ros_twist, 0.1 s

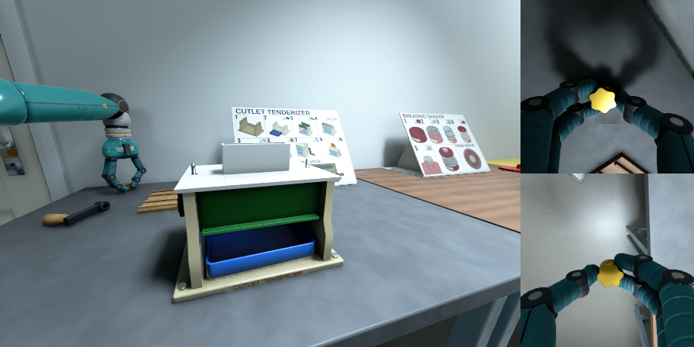R 431 -217 202, -1 0 -100, 80 60 -1, 14, tips 0 -16 144, 12 15 146, -12 16 146. L 443 667 19, 0 1 -100, 100 -2 0, 12, tips 0 14 144, 12 -17 146, -12 -13 146. Base. Head 29 14. Camera 189 46 188, 85 47 -24, 49 -87 0

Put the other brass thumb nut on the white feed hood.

right_twist: {linear: {x: 0.000, y: 0.000, z: 0.000}, angular: {x: 0.00, y: 0.00, z: 0.00}}
right_gripper: {position: 0.000}
right_thumb: {thumb_x: 0.000, thumb_y: -0.012, thumb_z: 0.001}
right_index: {index_x: 0.000, index_y: 0.000, index_z: 0.000}
right_middle: {middle_x: 0.000, middle_y: -0.009, middle_z: -0.011}
left_twist: {linear: {x: 0.000, y: 0.000, z: 0.000}, angular: {x: 0.00, y: 0.00, z: 0.00}}
left_gripper: {position: 0.000}
left_thumb: {thumb_x: 0.000, thumb_y: 0.000, thumb_z: 0.000}
left_index: {index_x: 0.000, index_y: 0.000, index_z: 0.000}
left_middle: {middle_x: 0.000, middle_y: 0.000, middle_z: 0.000}
cmd_vel: {linear: {x: 0.000, y: 0.000}, angular: {z: 0.00}}
head: {pan: 0.00, tilt: 0.00}
